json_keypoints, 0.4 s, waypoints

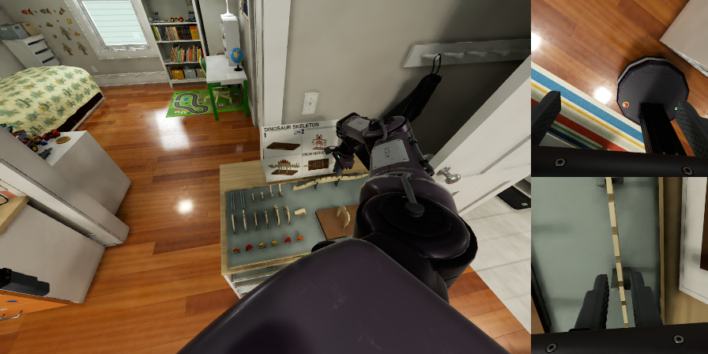R 355 -721 939, 0 0 -100, 86 -51 0, 20. L 420 275 1220, 0 0 -100, 0 -100 0, 110. Base. Head -40 48. Camera 116 -53 1588, 51 -43 -75, -64 -77 0
{"right": {"points": [355.1, -721.8, 1059.3, 337.8, -711.1, 939.3, 372.4, -731.7, 939.3]}, "left": {"points": [420.3, 275.2, 1340.1, 420.2, 210.3, 1220.0, 420.1, 340.3, 1220.1]}, "base": [0.0, 0.0, 0.000], "head": [-0.697, 0.839]}

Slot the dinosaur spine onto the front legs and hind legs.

{"right": {"points": [354.4, -722.0, 1019.3, 336.8, -711.9, 899.3, 371.8, -731.9, 899.2]}, "left": {"points": [420.4, 275.1, 1340.0, 420.3, 210.2, 1220.0, 420.2, 340.2, 1220.1]}, "base": [-0.1, -0.1, 0.000], "head": [-0.696, 0.839]}
